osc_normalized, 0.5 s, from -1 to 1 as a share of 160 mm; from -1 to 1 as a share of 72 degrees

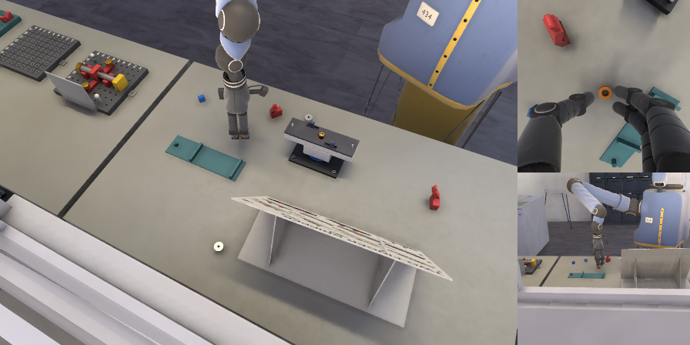R 730 -222 898, 0 0 -100, 67 74 0, 31, tips 0 -27 176, 15 25 178, -15 27 178. Base. Camera 1088 376 1746, -29 -44 -85, -77 63 -6

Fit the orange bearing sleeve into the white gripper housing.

[0.001, 0.001, -0.049, 0.000, 0.000, 0.000, 0.58, 0.000, 0.000, 0.000, 0.000, 0.006, 0.000, 0.000, 0.000, 0.000, 0.000, 0.000, 0.000]
